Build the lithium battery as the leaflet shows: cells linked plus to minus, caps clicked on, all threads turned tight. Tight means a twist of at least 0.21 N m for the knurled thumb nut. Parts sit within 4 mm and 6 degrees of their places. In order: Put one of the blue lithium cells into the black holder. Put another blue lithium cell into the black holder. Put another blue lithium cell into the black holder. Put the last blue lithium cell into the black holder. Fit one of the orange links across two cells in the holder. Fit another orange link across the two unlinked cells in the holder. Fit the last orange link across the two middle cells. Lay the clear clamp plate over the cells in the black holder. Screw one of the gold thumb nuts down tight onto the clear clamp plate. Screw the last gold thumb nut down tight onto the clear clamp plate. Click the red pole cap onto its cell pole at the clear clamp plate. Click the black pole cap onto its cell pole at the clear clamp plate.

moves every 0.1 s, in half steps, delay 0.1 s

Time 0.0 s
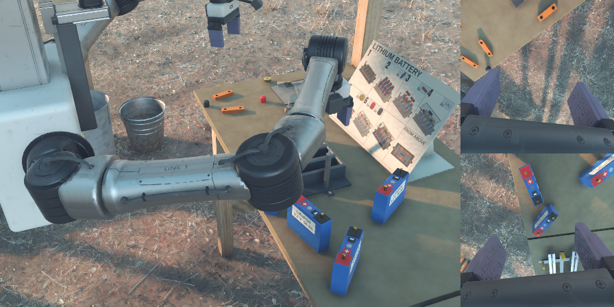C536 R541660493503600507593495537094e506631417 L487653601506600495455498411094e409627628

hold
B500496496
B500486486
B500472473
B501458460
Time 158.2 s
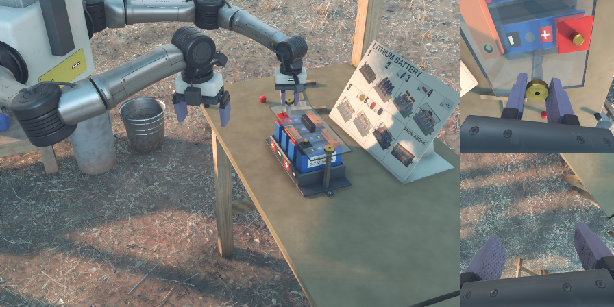C536 R475660504507600504595495469094e400631467 L536714613499600500403500524029e473654664

L501504501500618500500e500496497
L501504501500616500500
L501504501500616500500
L501504501500616497500
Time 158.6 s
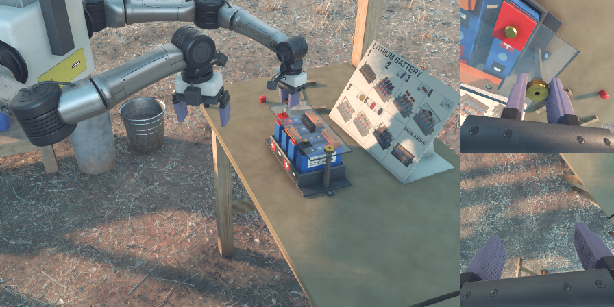C536 R475660504507600504595495469094e400631467 L536714613499600500445500584029e473654663

L501504501499614499500
L501504501500600500500
L501504501500582500510
L501504501500556500509
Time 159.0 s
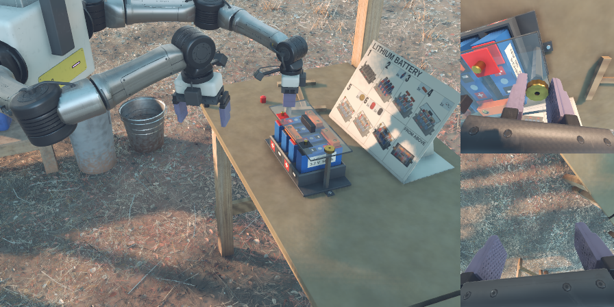C536 R475660504507600504595495469094e400631467 L536714613499600500519500598029e473654663

L501504501501534499500
L500504500500516500500
hold
L500498500
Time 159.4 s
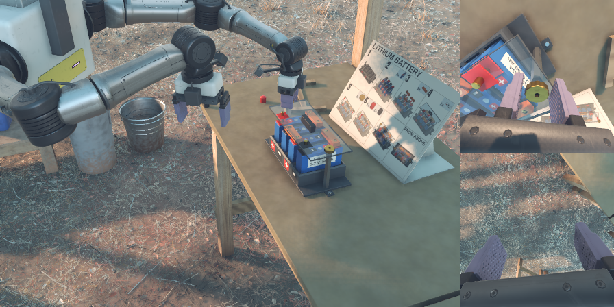C536 R475660504507600504595495469094e400631467 L536715613499600500541500591038e473655663

hold
hold
hold
L500500500500468500500
L500500500500432500500
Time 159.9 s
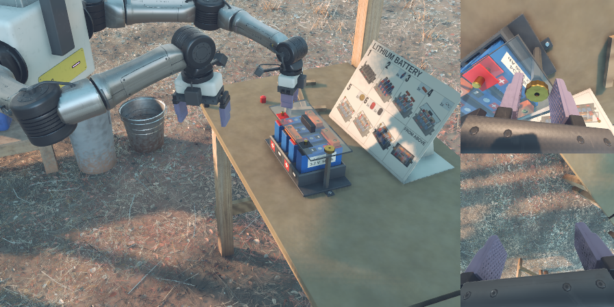C536 R475660504507600504595495469094e400631467 L536715614499600500538500592038e473655663

L500500500500404500500
L500500500500388500500
L500500500500380500500e501494499
L500500500500378500500
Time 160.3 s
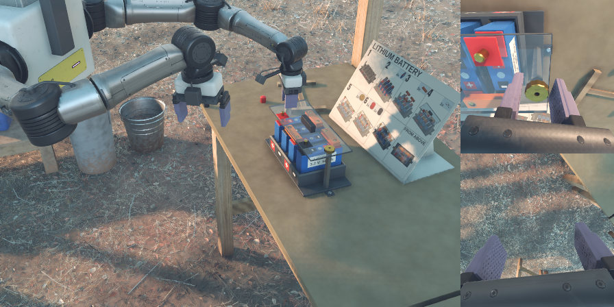C536 R475660504507600504595495469094e400631467 L536715614499600500478500597038e473655663

L501500499500378500500
L500502500500378500500
L500500500500378500500
L500500500500378500500
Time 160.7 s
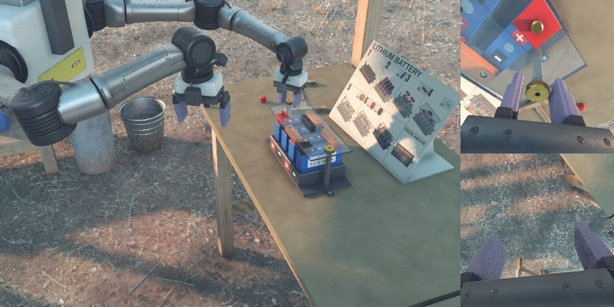C536 R475660504507600504595495469094e400631467 L536715613499600500410500544038e473654663

L500500500500380500500
L500500500500378500500
L500500500499378499500e500492506
L500500500499378499500
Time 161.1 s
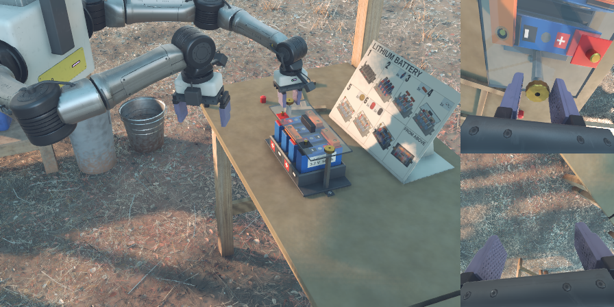C536 R475660504507600504595495469094e400631467 L536715614500600500409500457038e473654664

L499498501500378500500
L500498500499378501500
L501500499499378501500
L500502500500378500500
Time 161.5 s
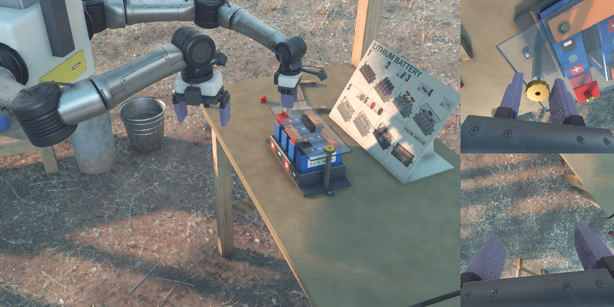C536 R475659504507600503595495469094e400631468 L536715614501600499487499401038e473653664

L500500500500378500500
L500500500500380500500
L500500500500378500500
L500500500500378500500
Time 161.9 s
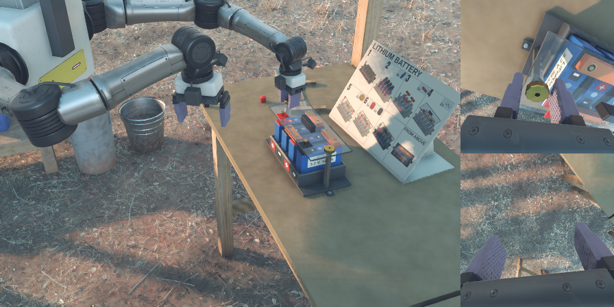C536 R475660504507600504595495469094e400631468 L536715614501600500569500428038e473653664

L500500500499378501500e500494497
L500500500499380501500
L500500500500396500500
L499502501500416500462
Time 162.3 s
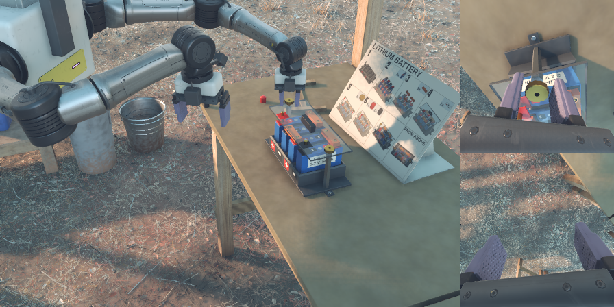C536 R475659504507600504595495469094e400631467 L536715614500600500600500507038e473653663

L499500501500442500500
L500500500500464500500
L501500499500484500500
hold
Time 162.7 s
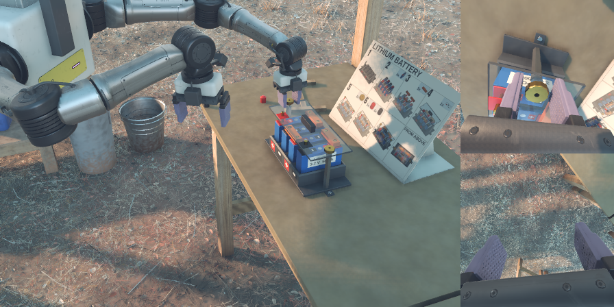C536 R475660504507600504595495469094e400631467 L536715614500600501590500543035e473653663

hold
hold
hold
hold
L501500501500532500500
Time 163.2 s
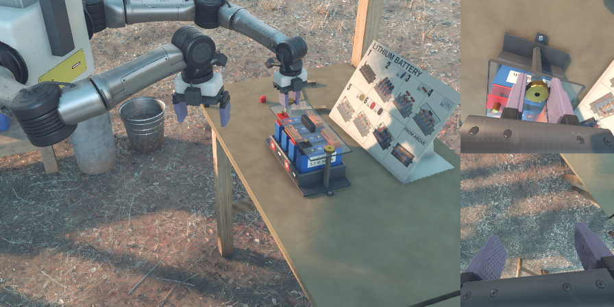C536 R475660504507600504595495469094e400631467 L536715613500600501590500544029e473653663

L501500501500568500500
L501500501500596500500
L501500501500610500500
L501500501501618499500
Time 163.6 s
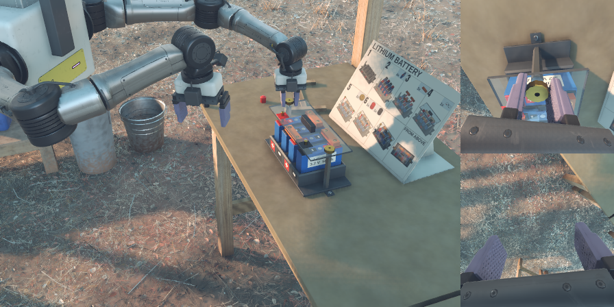C536 R475660504507600503595495469094e400631467 L536715613500600500600500492029e473653663

L501500501501622499500
L501500501500622500500
L501500501500622500500
L501500501501622499500e501492499
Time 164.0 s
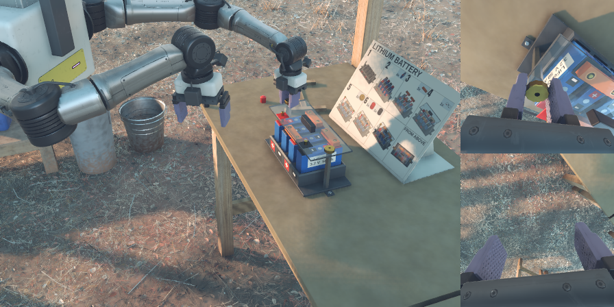C536 R475660504507600503595495469094e400631467 L536715613500600500557500418029e473654664

L500500500501622499500
L500500500500622500500
L500500500500622500500
L500500500500622500500
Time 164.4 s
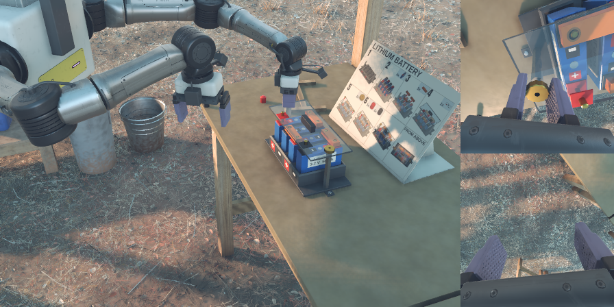C536 R475660504507600504595495469094e400631467 L536715613500600500461500408029e473653664

L500500500500622500500
L500500500501622499500
L500500500500622500500
L500500500500622500500
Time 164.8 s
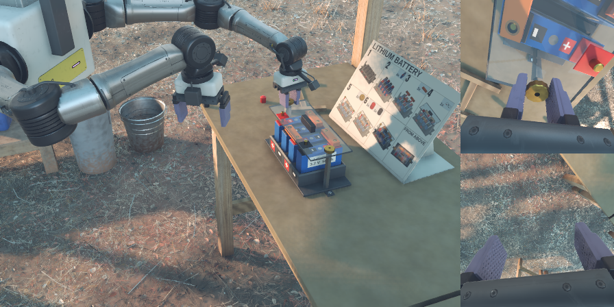C536 R475660504507600504595495469094e400631467 L536715613500600499404499472029e473654664

L500500500500622500500
L500500500500622500500
L500500500499622499500
L500500500500622500500
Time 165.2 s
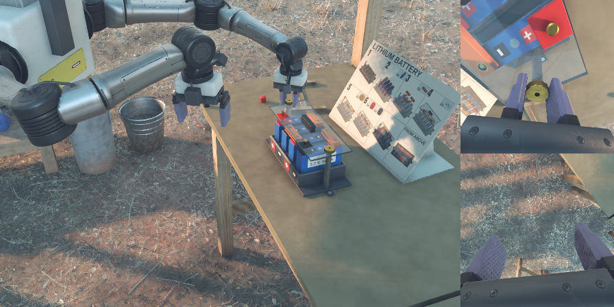C536 R475660504507600504595495469094e400631467 L536715613499600499418500557029e473655663

L500500500500622500500
L500500500499622499500
L501500501500620500500
L501500501500606500500e499494501
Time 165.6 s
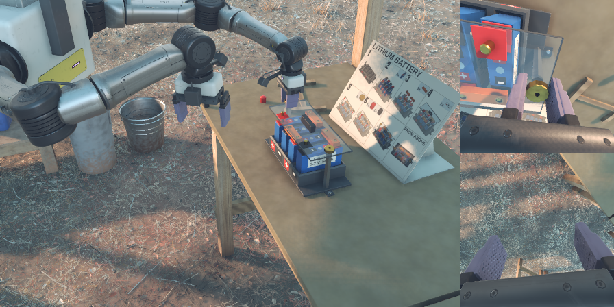C536 R475660504507600504595495469094e400631467 L536715613499600500482500598029e473655663

L500500500499584499510
L500500500500558500509
L500500500500534500500
L500500500500516500500
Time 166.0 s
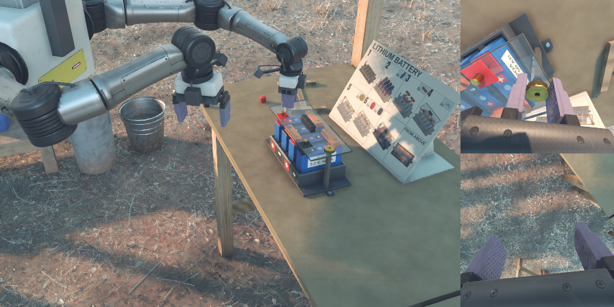C536 R475659504507600503595495469094e400631468 L536715613499600500536500593032e473654663

hold
hold
L500500500
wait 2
L500500500500468500500
L500500500500434500500
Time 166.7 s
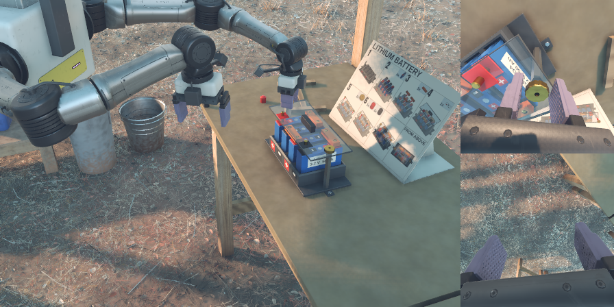C536 R475660504507600504595495469094e400631468 L536715614499600500538500593038e473654663

L500500500500406500500
L500500500500388500500
L500500500500380500500
L500500500500378500500
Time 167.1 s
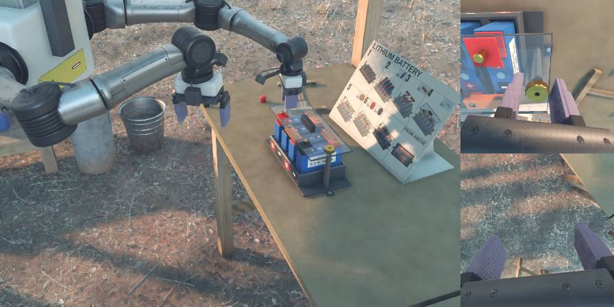C536 R475660504507600504595495469094e400631468 L536715613499600500478500598038e473655663

L500500500500378500500
L500500500500378500500e500492500
L500500500500378500500
L500500500499378499500
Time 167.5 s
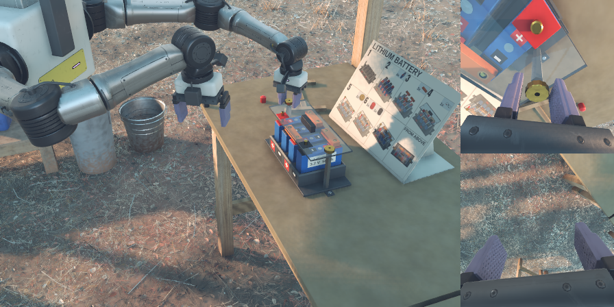C536 R475659504507600504595495469094e400631467 L536715614499600500410499544038e473654663

L500502500500378500500
L500500500500378500500
L501500499500378500500
L500500500500378500500
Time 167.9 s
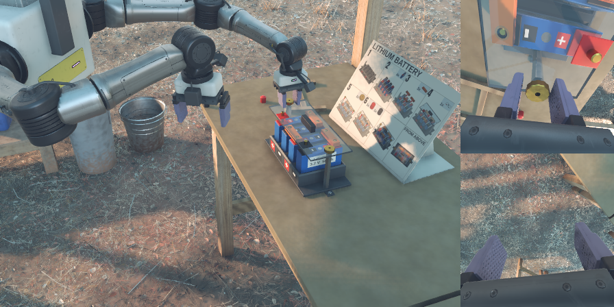C536 R475660504507600504595495469094e400631467 L536715614500600500409500458038e473654664

L499500501500378500500
L500500500500380500500
L500500500499378499500e500492503
L500500500499378499500
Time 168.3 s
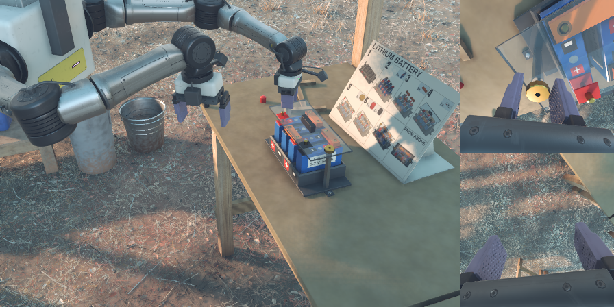C536 R475660504507600504595495469094e400631467 L536715614500600500486500401038e473654664

L500498500500378500500
L500498500499378501500
L501500499499378501500
L500500500500378500500
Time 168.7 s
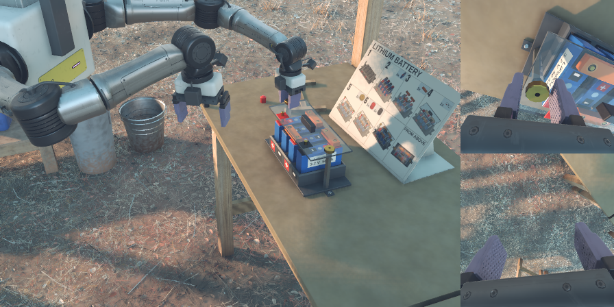C536 R475660504507600504595495469094e400631467 L536715613501600500560500420038e473653664

L499500499500378500500
L500500500500382500500
L500500503500396500500
L500500500500414500462
